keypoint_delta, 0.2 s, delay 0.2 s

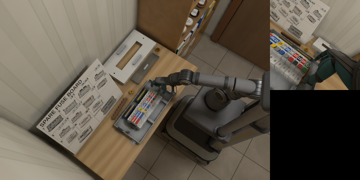R 154 1192 476, -10 97 -21, -81 4 58, 41, tips 13 3 105, 12 76 106, 6 36 62. Base. Camera 1290, 2 93 37, 100 -3 0

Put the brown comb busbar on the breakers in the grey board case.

R500490501503500497496500502t500499500i501501500m500500501
